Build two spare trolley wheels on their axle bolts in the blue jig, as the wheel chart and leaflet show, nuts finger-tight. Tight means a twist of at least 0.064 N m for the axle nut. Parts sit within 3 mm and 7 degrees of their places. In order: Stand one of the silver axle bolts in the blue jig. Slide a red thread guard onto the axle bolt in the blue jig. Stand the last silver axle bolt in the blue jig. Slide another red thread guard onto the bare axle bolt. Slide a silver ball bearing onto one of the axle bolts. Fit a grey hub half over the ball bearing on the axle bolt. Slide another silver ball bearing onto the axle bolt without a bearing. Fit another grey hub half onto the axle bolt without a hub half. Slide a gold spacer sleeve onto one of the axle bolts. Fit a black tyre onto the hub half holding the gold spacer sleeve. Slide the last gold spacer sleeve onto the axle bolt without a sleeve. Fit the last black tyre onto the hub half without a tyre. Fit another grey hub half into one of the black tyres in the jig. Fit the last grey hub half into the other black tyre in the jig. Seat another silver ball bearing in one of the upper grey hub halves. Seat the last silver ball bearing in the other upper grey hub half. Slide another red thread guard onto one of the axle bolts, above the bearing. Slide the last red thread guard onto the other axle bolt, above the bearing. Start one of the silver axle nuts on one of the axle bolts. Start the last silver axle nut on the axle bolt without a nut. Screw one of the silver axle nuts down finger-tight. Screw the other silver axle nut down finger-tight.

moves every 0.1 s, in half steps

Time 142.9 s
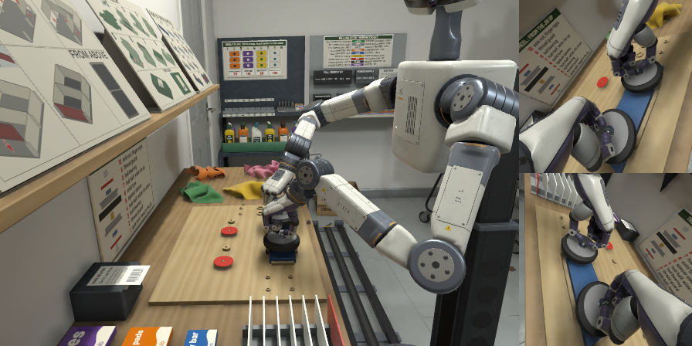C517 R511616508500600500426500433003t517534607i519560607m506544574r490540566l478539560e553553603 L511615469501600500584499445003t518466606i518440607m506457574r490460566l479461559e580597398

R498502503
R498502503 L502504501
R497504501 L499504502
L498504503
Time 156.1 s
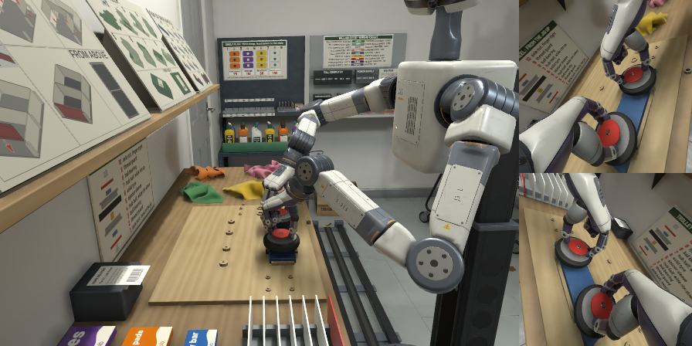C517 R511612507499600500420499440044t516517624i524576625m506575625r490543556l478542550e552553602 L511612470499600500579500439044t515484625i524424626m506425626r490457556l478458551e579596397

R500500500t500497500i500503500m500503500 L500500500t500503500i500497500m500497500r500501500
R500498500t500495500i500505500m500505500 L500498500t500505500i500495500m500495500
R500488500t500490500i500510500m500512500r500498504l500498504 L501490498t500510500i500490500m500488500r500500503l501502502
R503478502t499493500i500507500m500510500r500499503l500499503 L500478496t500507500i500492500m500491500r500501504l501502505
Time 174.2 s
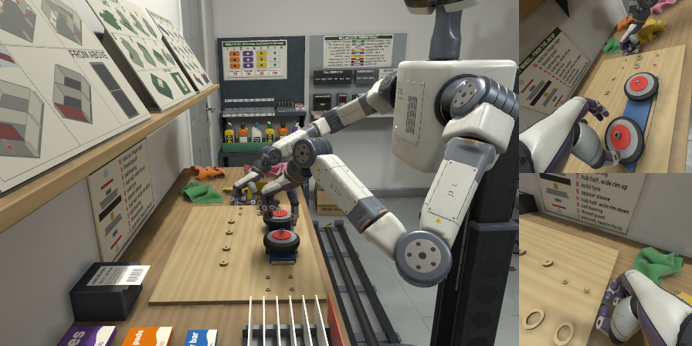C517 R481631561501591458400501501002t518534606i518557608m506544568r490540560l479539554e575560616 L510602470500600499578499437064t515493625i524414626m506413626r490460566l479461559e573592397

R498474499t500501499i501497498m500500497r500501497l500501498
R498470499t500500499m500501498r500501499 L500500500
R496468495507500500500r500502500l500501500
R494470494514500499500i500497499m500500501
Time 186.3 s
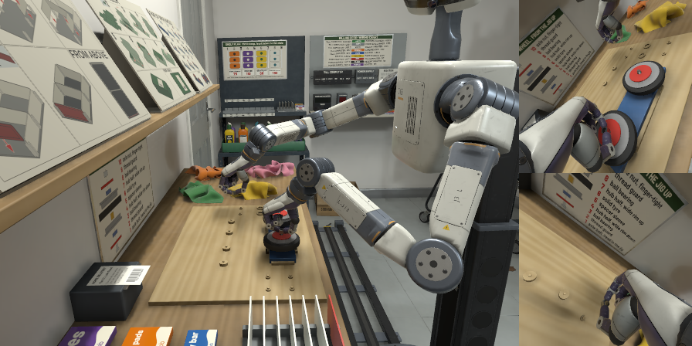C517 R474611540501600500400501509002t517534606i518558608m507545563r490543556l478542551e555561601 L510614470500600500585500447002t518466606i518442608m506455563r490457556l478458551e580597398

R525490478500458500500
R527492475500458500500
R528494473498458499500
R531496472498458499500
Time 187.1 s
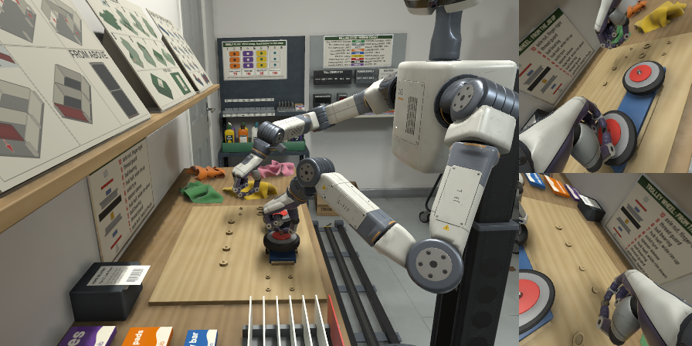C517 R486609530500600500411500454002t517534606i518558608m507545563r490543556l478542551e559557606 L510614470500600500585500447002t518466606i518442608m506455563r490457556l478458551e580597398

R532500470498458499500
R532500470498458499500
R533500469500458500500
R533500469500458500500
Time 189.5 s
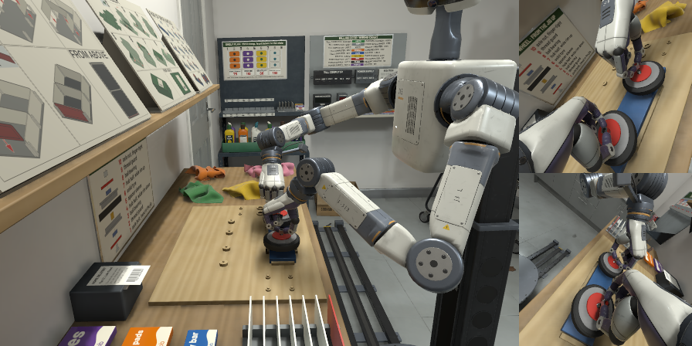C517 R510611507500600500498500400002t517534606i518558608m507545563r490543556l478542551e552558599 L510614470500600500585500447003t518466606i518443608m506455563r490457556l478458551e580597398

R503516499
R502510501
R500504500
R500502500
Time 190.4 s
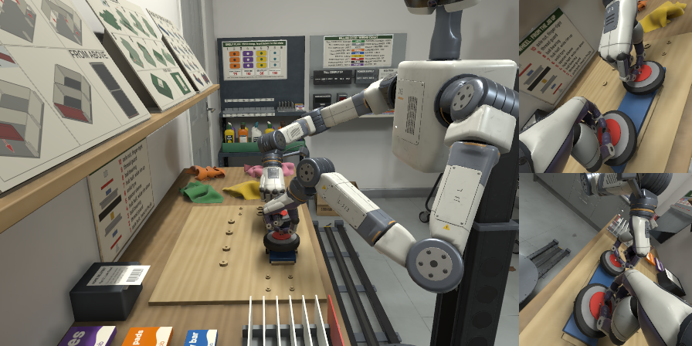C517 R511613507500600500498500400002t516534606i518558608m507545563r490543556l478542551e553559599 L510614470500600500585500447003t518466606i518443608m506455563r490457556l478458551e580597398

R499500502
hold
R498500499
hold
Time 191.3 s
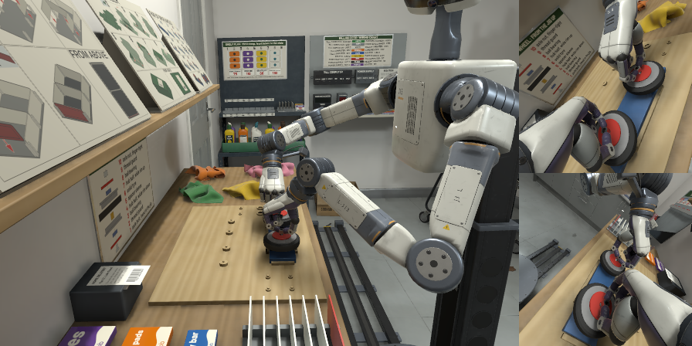C517 R510614507500600500498500400002t516534606i518558608m507545563r490543556l478542551e553559599 L510614470500600500585500447003t518466606i518443608m506455563r490457556l478458551e580597398

hold
R500502500
hold
hold
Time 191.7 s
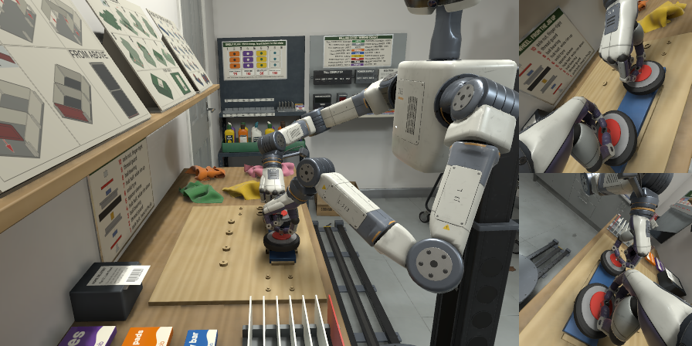C517 R511614507500600500498500400003t516534606i518558607m507545563r490543556l478542551e553560599 L510614470500600500585500447003t518466606i518443608m506455563r490457556l478458551e580597398

R500500500500512500500t501509496i502489494m500500501r500500501l500499501 L500500500500514500500t500492496i503511493r500500501
R499500502500528500500t502514493i503485491 L502498501502532501500t501487493i504516489
R501500503500556500500 L500500500502558501500
R501500506500578500500t502515492i503484490l501500500 L502500501500578500500t501485493i500516490r500499500
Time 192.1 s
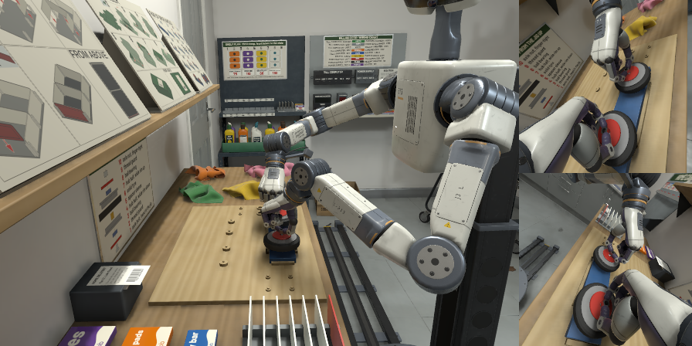C517 R510614507500600500474500403002t517534606i519557608m507545563r490543557l478541551e555560601 L510614470500600500569500427002t517466606i518443608m506455563r490458557l478458551e578594395

R502500504500590500500m500500499r500500499 L500500500500588500500r500499499
R502500504500592500500 L501500503500592500500e453464488
R502500504502594501500 L499500502500594500500
R503500502502590501500t501511494i501488493 L502500501500590500500t501489494i502513492
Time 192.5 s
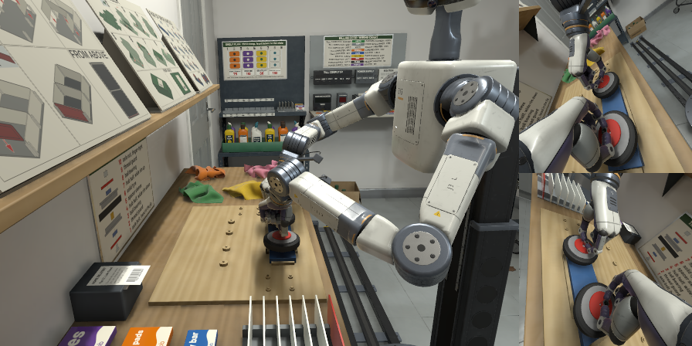C517 R511614508500600500424500436002t517534606i520557608m507545563r490543556l478541551e559565602 L510614470499600500515500401002t517466607i519443608m506455563r490457556l478458551e569587391

R503500499500564500500t500504498i500496498 L500500500501562498500t500496498i500505497
R503500499500532500500t500499500i500501500 L500500500501532498500t500501500i500499500
R503500499502504501500t500497500i500503500 L501500498500504500500t500504501i500497500
R503500499502484501500t500494500i500505500 L502500501500490500500t500506501i500495500
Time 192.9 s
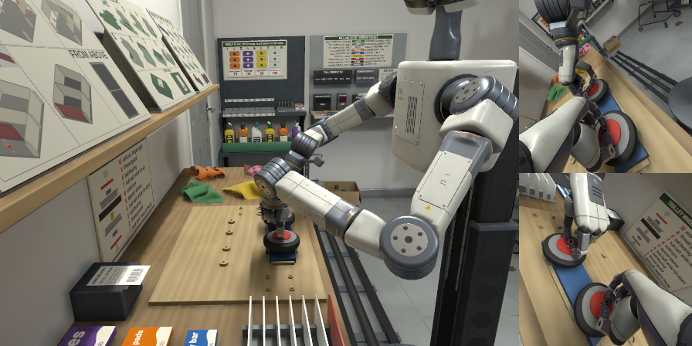C517 R511614508500600500413500451006t516532606i519560608m507545563r490543556l478541551e560570599 L511614470500600500496500400006t517469607i519441608m506455563r490457556l478458551e564584393

R501500498500448500500t501493501i499508499m500499505r500498504l500500503 L500500500500488500500t500507500i499491499m500501505r500502504l500501504
R499502497501414498500t501497500i499505500m500499506r500499504l500499503e485440528 Lt500502499i499494499m500500506r500501503l500501503
R497500498500398500500t501500500i499502500m500500507r500498507l500498506 Lm500500506r500502506l501502506
R496498500500400500500i499500500m500500506 L500500500m500500505r500500504l500501503
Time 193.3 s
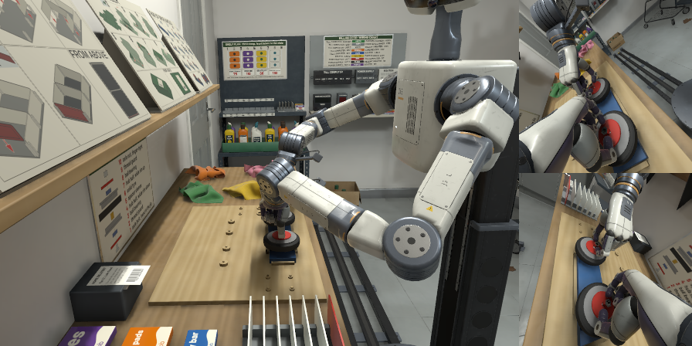C517 R511614508500600501449501414012t517528607i518566608m507544570r490541562l478540556e557561603 L511614470500600500500500400013t517473607i518434607m506455570r490459561l478460556e565584393

R497498498498404499500m499500505r500501503l500500503 Lt500499500m500501505r500500504l500500503
R499496497498404499500r500500502l501500502 Lr500500502l500500502
R500498496498402499500m500500502r500500502 Lr500500502l501501502
R499498497498394499500 Lm500500501l501500501
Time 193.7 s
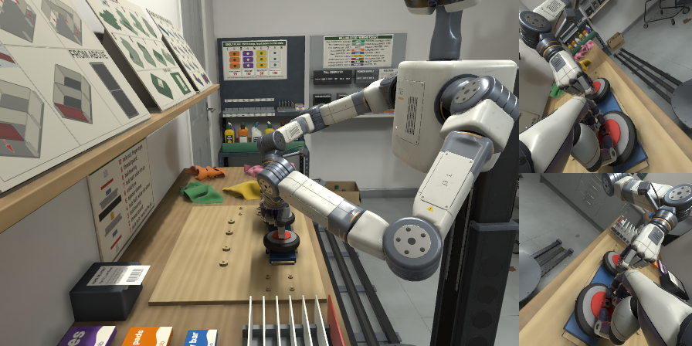C517 R511614507500600501510501401012t517528607i518566608m506544574r490541565l479539559e551557599 L511614470500600500500500400012t517472607i518434607m506456574r490459564l478461559e565584392

R500500496498386499500r500499501l500500501 Lr500501501l501500501
R500498496498382499500 Lr500501501
R502500497500382500500e439492409 L498500499500494500500
R503500499500382500500e440478407 L498500499500462500500
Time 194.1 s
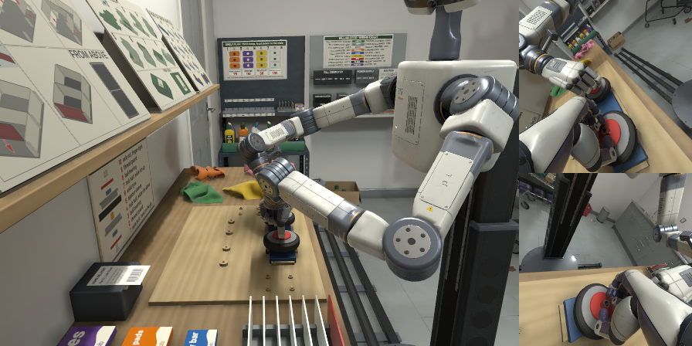C517 R511614507500600499570500428012t517528607i518566608m506544574r490540566l479539560e541557585 L511614470500600500501500400012t517472607i518434607m506456574r490460566l479461559e565584392

R503500499502380501500 L501500498500426500500
R503498499503382499500e454472406 L503500499500404500500e557534491
R503498499504382500500e460468412 L503500499502400501500
R502500501503382502500e462448420 L500500500502400501500
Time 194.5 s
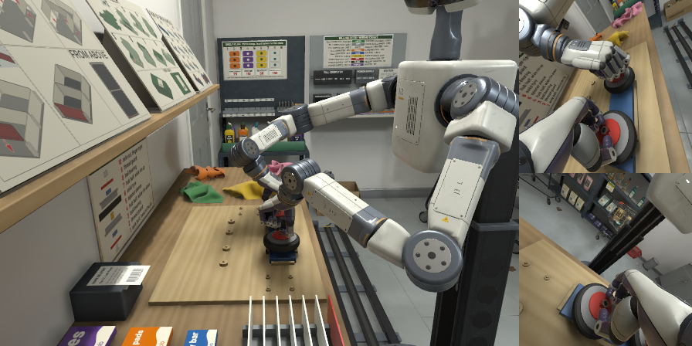C517 R512614506500600499600500498012t517528607i518566608m506544574r490540566l479539560e532552568 L511614470500600500553500415012t517472607i518434607m506456574r490460566l479461560e574590391

R501502503502388501500e467440431 L500500500500404500500
R501500503503426499500 L500498500500436500500
R501500503503468499500 L500498500499470502500
hold
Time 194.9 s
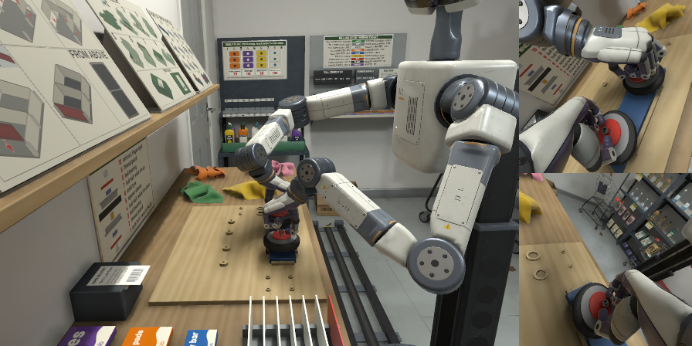C517 R512614507500600500587500549012t517528607i518566608m506544574r490540566l479539560e528544559 L511614469500600501585500447012t517472607i518434607m506456574r490460566l479461560e579596396

R497500501
hold
hold
hold
R500500500500496500500t500502499i500499499 L500500500500496500500t500498499i500501500
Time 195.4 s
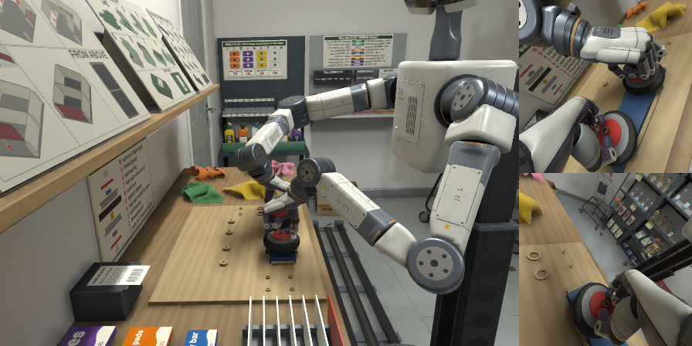C517 R512614507500600500587500549012t517528607i518566608m506544574r490540566l479539560e528544559 L510614470499600500585500447012t517472607i518434607m506456574r490460566l479461560e579596397

R500500500500492500500t500505498i500496498m500500498r500500498l500500498 L500502500500494500500t500495498i500505498m500500498r500500498l500500498
R500500500500490500500t500505500i500496501m499500500r500500501l501500500e498488496 L500502500500502500500t500495500i500505500m499500500r500500501l500501500
R500500500500488500500m500500501r500500501e495480492 L500500500500510500500i500504501m500500501r500500501l500500501
R500500500500488500500i500496501l500500501 L500498500500506500500i500504501l500500501
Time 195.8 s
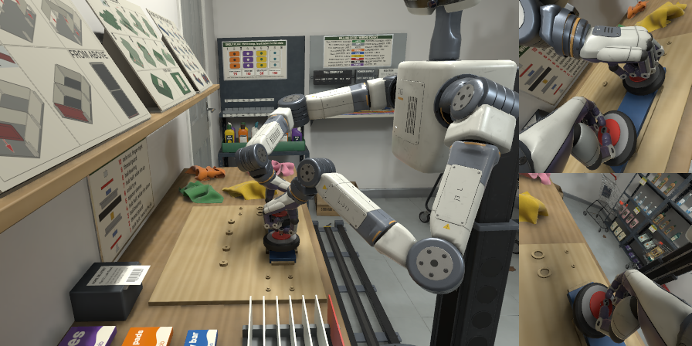C517 R512614507500600500584500554005t517533606i518562608m506543574r490540566l479539559e527542558 L510614470499600500584500446005t517467606i518438608m506457574r490460566l479461559e579596396

R502500501500488500500t500501500i501495500e495480492 L500500500501496498500t500499500i500505500
R502500501500496500500t500502500i501495500 L500500500500498500500t500498500i501505500
R500500500500512500500t500498500 L500500500500512500500t500499499i500502499
R498500499500552500500t501504497i501495497m500500498r500500499l500500499 L500502500500552500500t501493496i501506496m500500497r500500498l501500498
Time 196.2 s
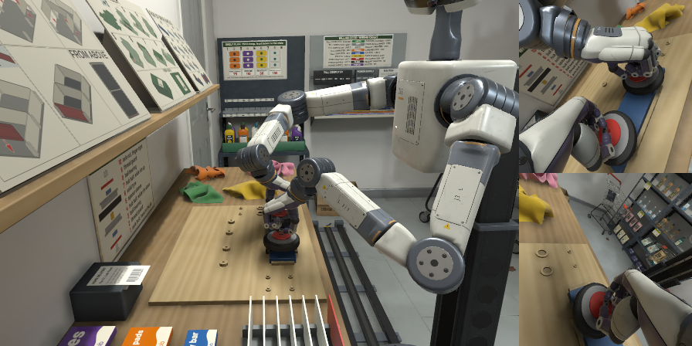C517 R512614507500600500583500556003t517533607i519558609m506544575r490540566l478539560e527540557 L511614470500600500583500445003t517467607i518442608m506456574r490460566l478461560e579595396

R496500500500592500500t502511494i502490493m500500497r500500497l501500497 L499502502500588500500t502487492i503511492r500500497
R496502500500616500500t502516491i502487491m500500497e518518570 L497500501500610500500t502486492i503513492m500500497r500500497l501500497e451450465
R496500500499622502500t501514493m500500497r500500497l501501497 L501500503500616500500i502514492m500500497r500500497
R496500502499620502500t501515492i501486491m500500497r500500497 L501500503500616500500t502486493m500500497r500500497l501500497
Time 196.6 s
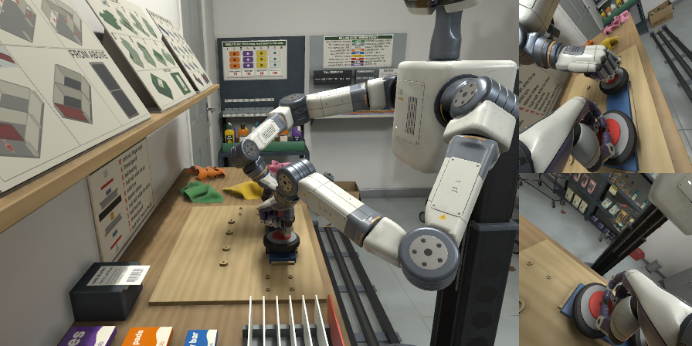C517 R512614506500600501600500492001t518534606i522557608m507544571r490540563l479540557e530544568 L511614470500600499534500406002t518466606i518442607m507456571r490460563l479461557e571587390

R498500503497620501500m500500497r500500497l500500498 L502500501500616500500m500500497r500500497
R498500503498622499500m500500497r500500497l500500498 L502500501501618498500t501485492m500500497r500500497l500499498
R498500503497622501500e552502600 L501500503501616498500m500500497r500499497l500500498
R498502503499624502500t502515492i501485491m500500497r500501497l500501498 L502500501501618498500
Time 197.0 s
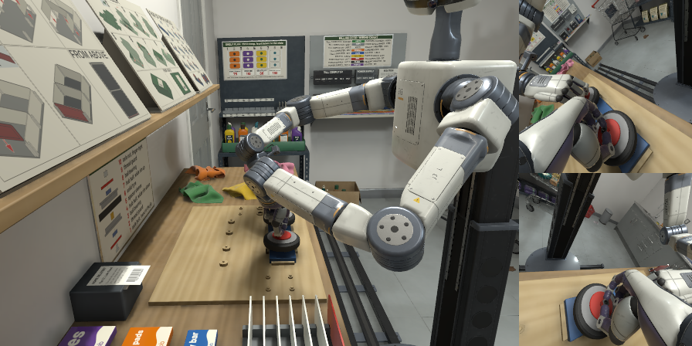C517 R511614507500600501564500423001t517535606i520558608m507544567r490540560l479540554e538546586 L511614470499600500459500409001t518466606i518442608m507456567r490460559l479460554e557580397

R498500503499620502500 L502500501500616500500m500500497r500499498l500499498
R500502504499604502500m500500497l500501498e540474565 L502500501498602499500e434442551
R500502504499588502500m500501498r499501498 L502500501498584499500e439430535
R501502503499578502500 L501500498498574499500i503515491m500499499r499499499l500499499e445424525
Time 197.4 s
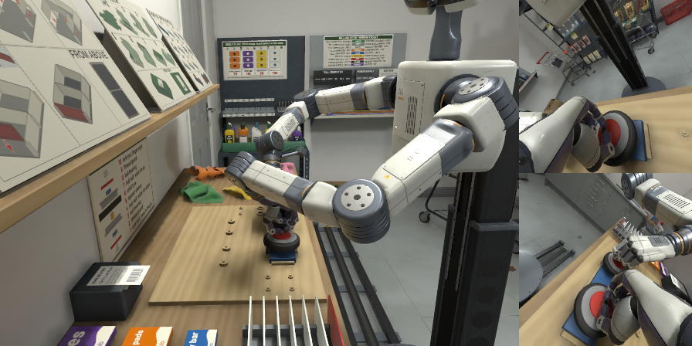C517 R511614507500600501505501400001t517535606i520558608m507544564r490541557l478541552e546541599 L511614470500600500414500450001t518466606i518442608m507456564r490459557l479460552e544569407

R503502502499576502500e525504527 L500500500500572500500e452428529
R505502503500576500500t503515492m500501499r500502499l500501499e534542525 L500500500500572500500e456430534
R503502502500576500500e541576518 L500500500500572500500e461432537
R502502501500586500500e545604504 L501500498500582500500e461420544
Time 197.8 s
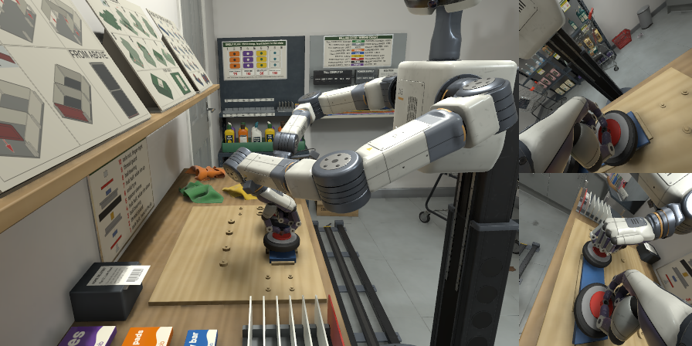C517 R511614508501600500451501413002t518535606i520558608m507545563r490543556l478542551e551547603 L511614470500600500400500502002t518466606i520442608m507455563r490458556l478459551e536556413

R501502503501602503500e538614484 L501500498500598500500t502486492i502514491r500499499e467426550
R502502504501592503500t501507497i500493496 L499500497500584500500t501493497i501507496r500499500
R501500503501560503500t499500500i500500501 L500500500498554499500t500501500i501500500r500501500
R500500500502520501500t500497500i500502500 L498500499500516500500t500503500i501498500r500501500
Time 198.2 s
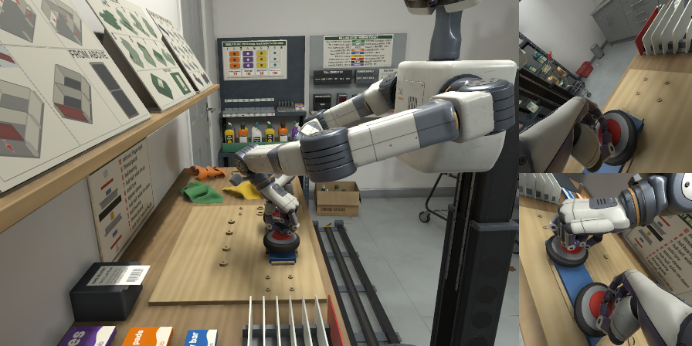C517 R511614508500600499412500452003t518534606i519558609m507546563r490543556l478542551e556563601 L511614470500600500414500551002t518466606i520442608m507455563r490458556l478459551e531546420

R499500497502494501500t500495502i501504500 L500500500500494500500t500505501i500495500
R501502498502460501500t500494501i500507499m500499503r500498502l500499501 L500502500500462500500t500505501i499493500m500501503r500501502l500501501
R501502498501424498500t500497499i499505499m500499506r500499504l501498505e493444524 L499502502500426500500t499502500i498495500m500501507r500501506l500501503e508510467
R500500500500404500500t500500499i498502500r500497505l500498503e473406521 L499500502500406500500t500500499m500502507
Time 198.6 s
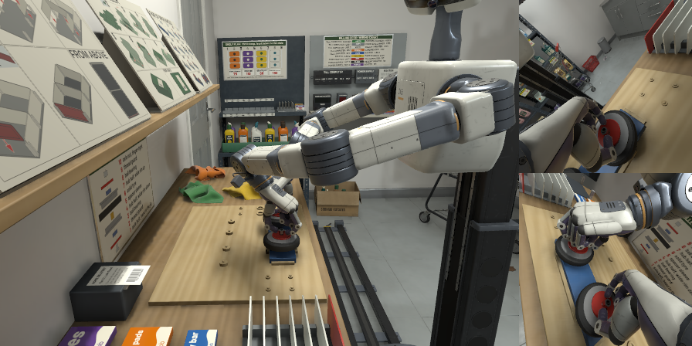C517 R512615508501600501425501434011t518528607i519565608m507545566r490541558l478541552e556559602 L512614470500600500405500532011t518472607i519435608m507456566r490459559l478460552e532547418

R497498498500406500500m500500506r500499506l501498505e460394508 L498500499500408500500m500500506l501501506
R496498500499414502500i499500500m500500505r500500504l500500503 L500500500500418500500m500500504r500500502l501501504
R497498498498418499500m500499505r500500504l500500503 L498500499502422501500m500499503r500500502l500500503
R498498499498418499500l500500502 L500500500502422501500r500500502l500500502
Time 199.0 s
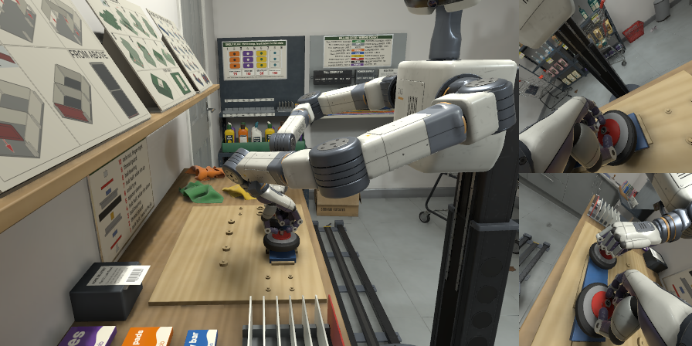C517 R511614508500600501468501405010t518529607i518565608m507544572r490541563l478540557e549544602 L511614470500600499402499482010t518471606i518435608m507457573r490460563l479461557e535550407

R499498497498416499500r500500502l501499502e470502468 L500500500503420499500r500500502e529510433
R499498497498408499500e464506455 L498500499501412498500r500500502
R500498496498396499500r500500501 L498500499500400500500
R500498496500384500500 L498500499502388501500
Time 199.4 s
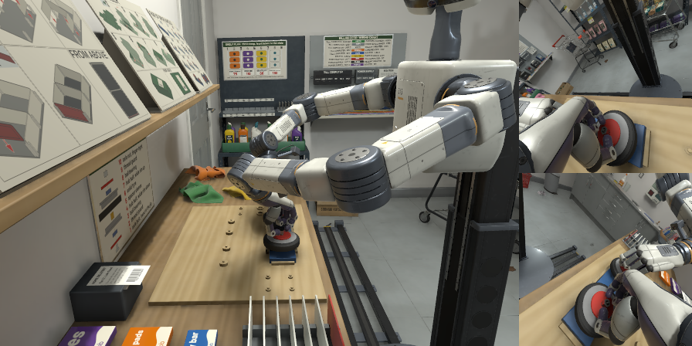C517 R511614507500600500534500406010t518530607i518565608m507543574r490540566l479539559e543545594 L511614470500600499433499426010t518471606i518435608m507456574r490460566l478461559e542551394

R505500496500380500500e446508408 L498500499502386501500e556494412
R504500498500386500500 L499498497502390501500
R503500499501396498500 L498498499502400501500
R502502501503404499500e465492420 L502500501502408501500e537496455
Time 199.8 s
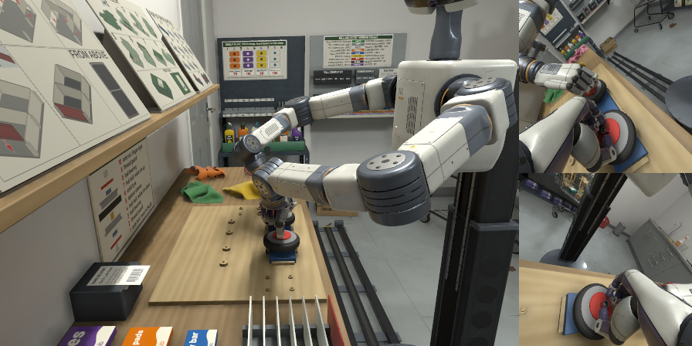C517 R511614507500600499589500454010t518530607i518565608m507543574r490540566l479539559e534547578 L510614470500600499499499400010t518471606i518435608m507456574r490460566l478461559e551550380

R502500501502406501500 L502500501502412501500e541528467
R502500501502408501500 L502500501502414501500e548566483
R502500501502404501500t500505500i501495500 L500500500502408501500t500495500i501505499e554598500
R502502501503394502500 L499500497500396500500e547604519
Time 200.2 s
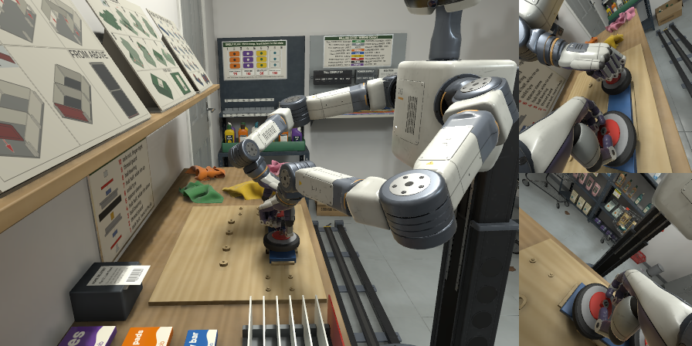C517 R512614507500600499599500515008t518530607i518564608m507543574r490540566l479539559e529544564 L511614470500600500554500416009t518470606i518436608m507456574r490460566l478461559e559560376

R501500503502402501500i501495500 L499500497499404502500i500505500
R501500503502432501500t499498500i500495500 L498498499499432502500i500504500
Rt499496500i500495500 Lt500501500i500505500
R499500502502498501500t500500498i500498498 L499502502500496500500t500501499i500502499
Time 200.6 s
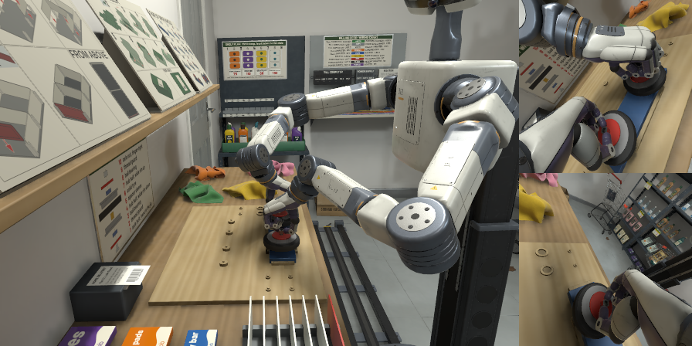C517 R512614507500600499581500558004t517531607i518558608m507543574r490540566l479539559e527542558 L511614470500600501586500450003t518467607i518441608m507456574r490460566l478461559e563571380

R498500499502526501500t501509496i501495496m500500498r500500498l500501498 L500502500500526500500t501494496i501506496m500500498r500500498l501500498
R497500498500564500500t502515492i502490493m500500497r500500497l500500497e506510525 L500502500498562499500t501487493i502510493m500500497r500500497
R497500498500592500500t502515493i502489493m500500497r500500497l501500497 L500500500497590501500t502486493i503511493m500500497r500500497l501500497
R497500501500604500500t502515492i503486492m500500497r500500497l501501498 L499500502500600500500t501485493i503514493m500500497r500500497
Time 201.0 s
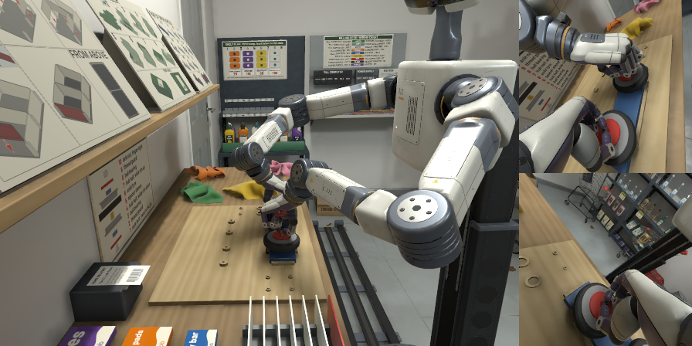C517 R512614507500600500596500527002t518534606i518558607m507543571r490540563l479539557e528544562 L511614470500600499565499424002t518466605i520442607m507456571r490460563l479461557e562565377

R497500501500604500500m500500497r500500497l501501498e521514569 L499500502502600501500i501514492m500500497r500500497l501500498
R499502502500604500500m500500497r500500497l500500498 L499500502500600500500t502486493m500500497r500500497l500500498
R497502501500604500500m500500497r500500497l500500498e534506586 L502500501500602500500m500500497r500500497l500500498
R498502503497608501500 L501502503501606498500
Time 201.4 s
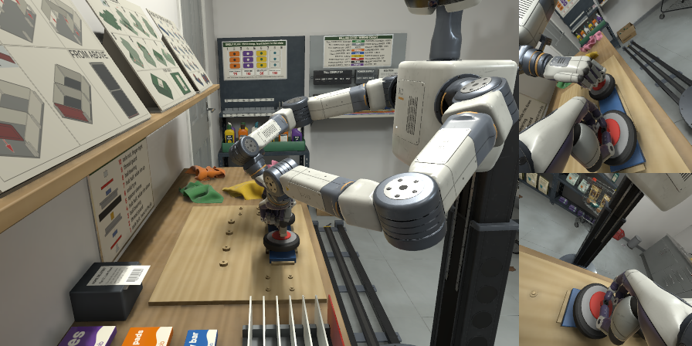C517 R511614507500600501595500467002t518534606i518558608m507544568r490540560l479540554e533546575 L511614470499600499513499401001t518465606i518442608m507456568r490460560l479461554e555559379

R498502503497614501500m500500497r500501497l500501498e546500596 L501502503501612498500i503515491m500500497r500499497l500499498
R498502503499618502500 L501502503501616498500
R498502503500620500500 L503502502498618499500
R500502504499612502500m500501498r499501499l500501499e547480573 L504502500498610499500m500499498r500499499l500499499
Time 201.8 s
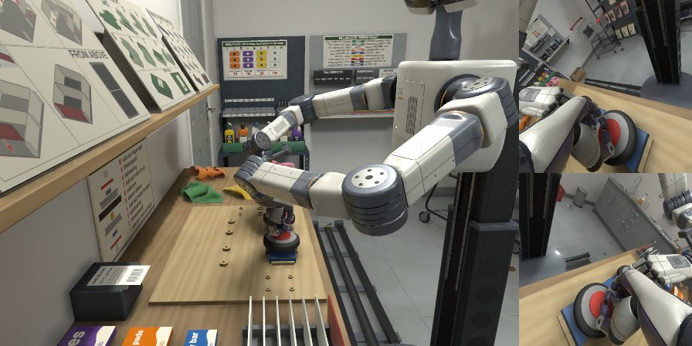C517 R511614507500600501538501408002t518534606i518558608m507544565r490541557l479541552e542546593 L511614470499600500436500423001t518465606i519442608m507456564r490459557l478460552e545559393

R502502504499598502500 L503502499498596499500e453478577
R502502504499582502500 L501502498498582499500
R503504502499576502500m500501499r500502499e523492528 L501502498498576499500r499499499l500499499
R503504502500576500500e529526525 L503502499498576499500
